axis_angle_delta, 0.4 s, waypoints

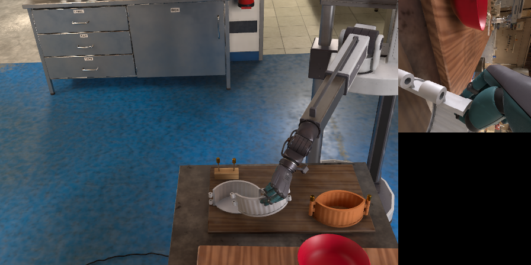R 943 -228 966, 25 -67 -70, 94 35 0, 0, tips 16 38 122, 24 53 121, 5 53 122, -8 28 64, -17 31 56. Base. Camera 2151 25 2121, -76 -31 -57, -33 94 -6

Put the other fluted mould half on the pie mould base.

position: 0.9 -7.8 -2.4; rotation: -0.05 -0.14 -0.99 3.7; thumb: 0.1 2.0 -0.9; index: -0.2 -1.0 -0.4; middle: 0.0 -0.7 -0.4; ring: 0.0 0.0 -0.1; little: 0.0 0.0 0.0
base: 0.0 0.0 0.0
